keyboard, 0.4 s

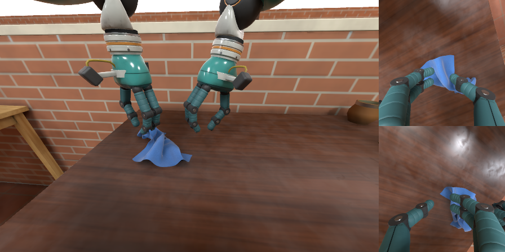R 36 147 278, -23 97 -8, -88 -24 -40, 30, tips 0 -24 146, 12 23 147, -12 23 147. L -117 142 272, 0 100 0, -82 0 58, 30, tips 0 24 145, 12 -23 147, -12 -23 146. Base. Head 0 29. Camera 261, 0 48 88, 100 0 0

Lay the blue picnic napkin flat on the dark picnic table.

R> a15 f11 s2 k1 e13 j3 L> a9 f20 s2 q10
